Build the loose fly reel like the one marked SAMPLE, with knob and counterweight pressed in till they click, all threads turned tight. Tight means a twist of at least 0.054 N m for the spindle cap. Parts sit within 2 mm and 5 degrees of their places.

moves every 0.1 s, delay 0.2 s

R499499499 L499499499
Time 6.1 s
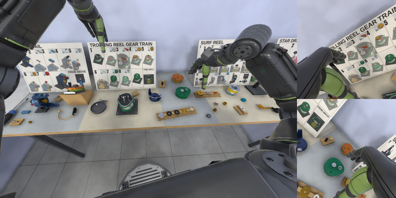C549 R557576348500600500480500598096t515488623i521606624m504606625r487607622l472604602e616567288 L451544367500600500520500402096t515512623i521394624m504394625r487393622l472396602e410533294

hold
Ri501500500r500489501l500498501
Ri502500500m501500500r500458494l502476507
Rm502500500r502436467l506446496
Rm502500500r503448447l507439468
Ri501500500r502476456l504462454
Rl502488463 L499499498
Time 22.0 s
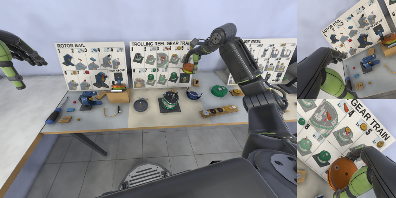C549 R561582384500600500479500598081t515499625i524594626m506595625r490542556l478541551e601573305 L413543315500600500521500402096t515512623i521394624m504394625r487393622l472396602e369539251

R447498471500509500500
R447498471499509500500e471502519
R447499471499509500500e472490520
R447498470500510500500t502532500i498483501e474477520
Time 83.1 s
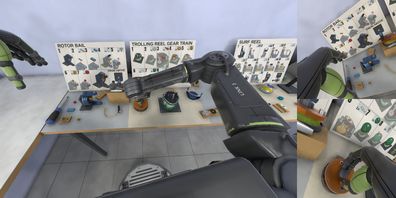C549 R487614345500600500527500596018t510530624i524564624m506562625r490543555l478542551e555549327 L413544315500600500521500402096t515512623i521394624m504394625r487393622l472396602e369539251

Rt500499500i500502500
Rt502497501i501505501m500503501r500499502l500499501
R501498499t504497501i501507501r500496504l501497503
R501496499t505497501i501508501m500504501r500499505l500499504
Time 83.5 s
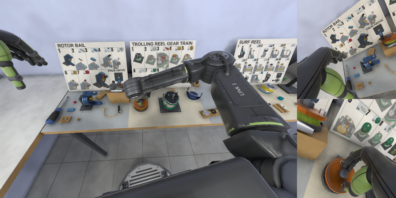C549 R487614345500600500526500596025t508527623i523566624m506567624r490543556l478542551e555549327 L413544315500600500521500402096t515512623i521394624m504394625r487393622l472396602e370539251

Rt504498501i500506501r500499503l501498504
R501498500t503499500i500499500m500501500r500500506l500499505
hold
Rt501500500r500499504l500500503
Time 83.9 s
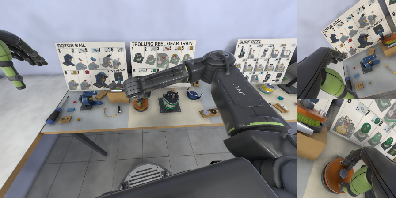C549 R487613345500600500526500596035t513523624i524575626m506571625r490541561l478540555e556549327 L413544315500600500520500402096t515512623i521394624m504394625r487393622l472396602e370539251

Rr500500502
Rl501500501
R501498499
R501495499
R501490499
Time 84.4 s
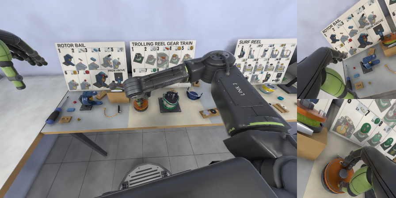C549 R487613345500600500526500596033t514523624i524572625m506571625r490540566l478539559e556549327 L413544315500600500521500402096t515512623i521394624m504394625r487393622l472396602e370539251

R502483500e502489499
R501473500t501505500i499495500m500495500e502482498
R501461500e503479497
R504455500500499500500i500495500e506476495
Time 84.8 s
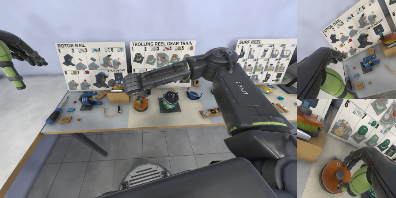C549 R487607345500600500527500596033t514523624i524571625m506571625r490540566l479539559e556546327 L413544315500600500521500402096t515512623i521394624m504394625r487393622l472396602e370540251

R509454502500498500500t500503500i500499500
R519461506500495500500t501509498i500496499m500496498r500500498l500500498
R532473511500491500500t500502500i500498500m500498500r500499500l500501500
R544485516500488500500t500498500i500499500m500500501r500500501l500500501
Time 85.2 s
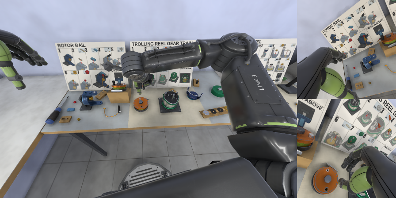C549 R489590346500600500525500597023t515528624i524566625m506566625r490540566l479539559e560536325 L413544315500600500521500402096t515512623i521394624m504394625r487393622l472396602e370539251

R552494519500486500500m500502501e561506481
R556498520500486501500i500501500e561510475
R556498520500485501500e559514470
R556499520500485500500e553515467
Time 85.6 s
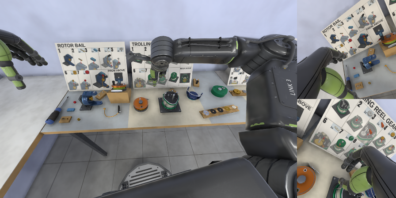C549 R506583352500600500508500600020t515529624i524565625m506565626r490540566l479539560e581535318 L413544315500600500520500402096t515512623i521394624m504394625r487393622l472396602e370539251

R555499522501485500500e544515467
R554499525501485500500e536514469
R553499527500486500500
R551499531500486500500
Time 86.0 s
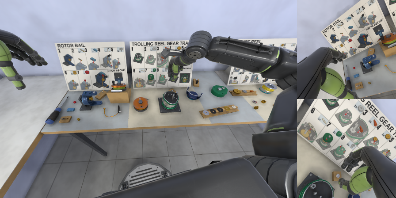C549 R534583363500600500483500599022t515528624i524565625m506566625r490540566l479539560e604541304 L413543315500600500521500402096t515512623i521394624m504394625r487393622l472396602e369539251

R548499534501486500500
R547499535501487500500
R548499536501487500500
R547499535501487499500
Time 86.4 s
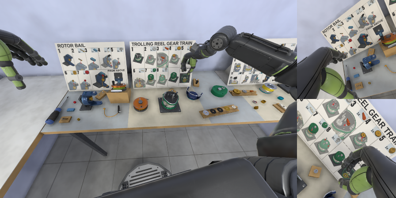C549 R553583375500600499465501594022t515528624i524565625m506566625r490540566l479539560e612546296 L413543315500600500521500402096t515512623i521394624m504394625r487393622l472396602e369540252

R545498534502487499500e486499517
R541499531501488500500e481498519
R534502525501491499500
R529506521501493499500
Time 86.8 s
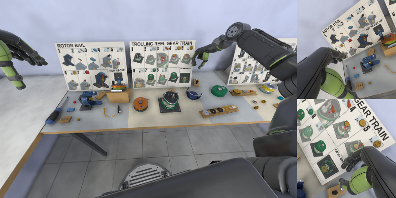C549 R577583392499600499445500584022t515528624i524565625m506566625r490540566l479539560e609547300 L413543315500600500521500402096t515512623i521394624m504394625r487393622l472396602e369539251

R525512518501494499500
R519524514501495499500
R514534510501496499500
R508540504
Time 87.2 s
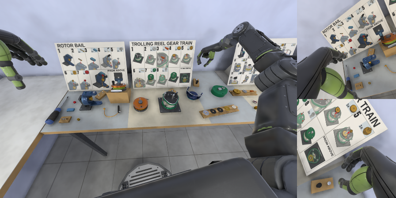C549 R589588401499600500436500577022t515528624i524565625m506566625r490540566l479539560e598548310 L413543315500600500521500402096t515512623i521394624m504394625r487393622l472396602e369539251

R502538500
R502527499
R501515499
R499506498
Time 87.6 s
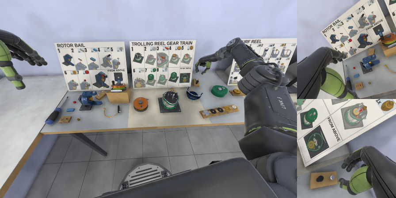C549 R591603403500600500434500575022t515528624i524565625m506566625r490540566l479539560e592556315 L413543314500600500521500402096t515512623i521394624m504394625r487393622l472396602e369539251

hold
hold
hold
R500499499
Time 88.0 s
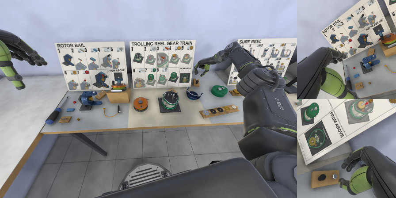C549 R592608403500600500434500575022t515528624i524565625m506566625r490540566l479539560e592558315 L413543314500600500521500402096t515512623i521394624m504394625r487393622l472396602e369539251

R500500499
R499503498
R498508497
R499515497
R499519497
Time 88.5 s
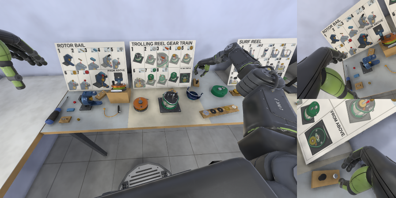C549 R592609403500600500434500575022t515528624i524565625m506566625r490540566l479539560e592558315 L413543314500600500521500402096t515512623i521394624m504394625r487393622l472396602e369539251

R498518498
R499514499
R499508499
R500503498
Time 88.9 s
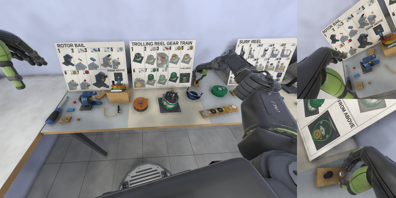C549 R591617403500600500434500575022t515528624i524565625m506566625r490540566l479539560e592562314 L413543315500600500521500402096t515512623i521394624m504394625r487393622l472396602e369539251

R500502498
Rt500500501
hold
hold
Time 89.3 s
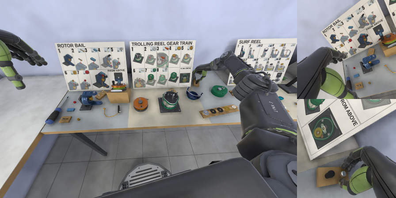C549 R591618403500600500434500575022t515528624i524565625m506566625r490540566l479539560e591564315 L413543315500600500521500402096t515512623i521394624m504394625r487393622l472396602e369539252

R500500499
R500499498t500505500i500496500m500495500
hold
Rt500506500i500496500m500495500
R500499499t500506500i500496500m500495500
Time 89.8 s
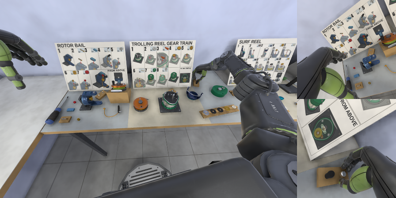C549 R591618403500600500434500575019t515530625i524563625m506563625r490540566l479539560e592563314 L413543315500600500521500402096t515512623i521394624m504394625r487393622l472396602e369539251

Rt500506499i500496500m500495500
Rt500507499i500496500m500495500
Rt500502499i499500500m500495500
Rt500502499i500499499m500499499
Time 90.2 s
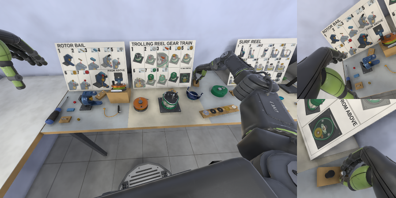C549 R591618403500600500434500575008t515535625i524559625m506557625r490540566l479539560e592563315 L413543315500600500520500402096t515512623i521394624m504394625r487393622l472396602e369539251

Rt501505498i499497499m500499498r500500498l500500498
Rr500500497
Rl501500497
R499497499m500498500r500500497
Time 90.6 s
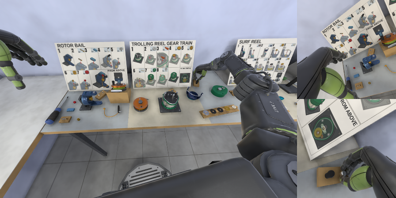C549 R591618403500600500434500575007t515536624i524559625m506556625r490540565l479539559e592563314 L413543315500600500521500402096t515512623i521394624m504394625r487393622l472396602e369539251

R499494499
R500488499i500497499r500501498l500501498
R500480498
R499468498e505482500
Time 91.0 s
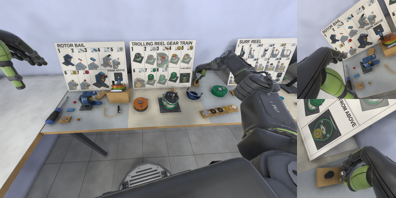C549 R591617403500600500434500575007t515536624i524559626m506556625r490540562l479539557e592563314 L413543314500600500521500402096t515512623i521394624m504394625r487393622l472396602e369539251

R499458499
R498449498500501500500
R495447496499502500500
R488454493500505500500
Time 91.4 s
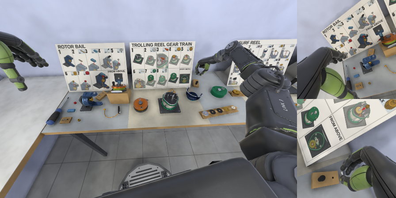C549 R591606403500600500434500575006t515536624i524559625m506556625r490541561l479540555e594558313 L413545315500600500520500402096t515512623i521394624m504394625r487393622l472396602e369540251

R480466489500509500500e522485482
R472479485499513500500
R464489481499517501500
R459494479500519501500
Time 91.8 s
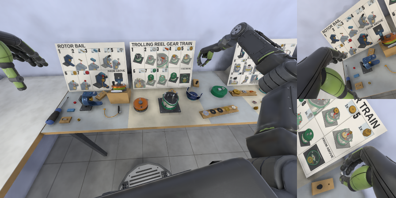C549 R586586400500600500441500580006t515536624i524559625m506556625r490541561l479540555e600549308 L413544314500600500521500402096t515512623i521394624m504394625r487393622l472396602e369540251

R453498477500522500500
R447499474500524500500
R445499472499526501500e494488504
R444499472499527501500e484485513
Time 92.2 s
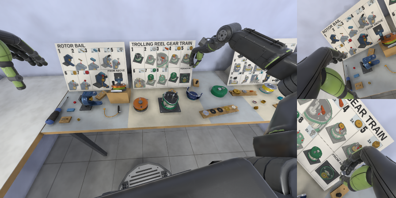C549 R566583391501600500471500596006t515536624i524559625m506556625r490541561l479540555e608546301 L413544315500600500520500402096t515512623i521394624m504394625r487393622l472396602e369540251

R444498473499527500500e474485521
R444499472499527500500e464486527
R445499472499527500500e456486529
R445499473499527500500e448486529
